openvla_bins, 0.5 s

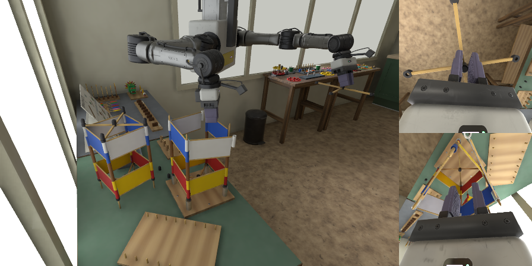R 41 -53 741, 8 90 43, -16 44 -89, 26. L 640 -217 970, 19 98 5, -92 19 -35, 14. Camera 676, -1 -87 -48

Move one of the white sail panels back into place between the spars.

126 153 104 137 61 113 70 128 128 128 128 128 128 0
